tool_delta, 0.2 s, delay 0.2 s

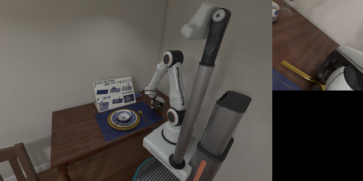R 245 765 1080, -1 100 1, 84 0 54, 12, tips 24 43 154, 25 91 157, 8 61 105, -14 57 94, -31 55 84. Base. Camera 770, 2 46 89, 100 -4 0

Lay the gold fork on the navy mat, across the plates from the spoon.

R500500500500500500491t500505500i501492500m500500500r500500500l501500500 B500500500
